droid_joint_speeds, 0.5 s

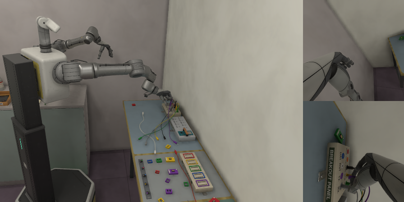R joints 84 38 -109 58 -139 66 -129, 802 -382 73, 1 -78 -62, 100 -3 5, 0, tips 18 40 122, 19 61 123, 7 48 68, -11 47 60. L joints 63 60 -39 124 59 -97 66, 636 224 335, 0 0 -100, -100 0 0, 104, tips 9 10 133, 25 -112 135, 7 -113 135, -11 -113 131. Torso joints 748. Base. Camera -545 -1464 901, 65 63 -42, 71 -70 5

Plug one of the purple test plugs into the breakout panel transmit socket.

[-0.01, -0.01, 0.00, -0.02, 0.00, -0.01, 0.00, 1.00, -0.001, -0.015, 0.008, -0.002, 0.016, 0.010, 0.000, 0.000, 0.000, 0.000, 0.000, 0.000, 0.00, 0.00, 0.00, 0.00, 0.00, 0.00, 0.00, 0.00, 0.000, 0.000, 0.000, 0.000, 0.000, 0.000, 0.000, 0.000, 0.000, 0.000, 0.000, 0.000, 0.000, 0.000, 0.000, 0.000]
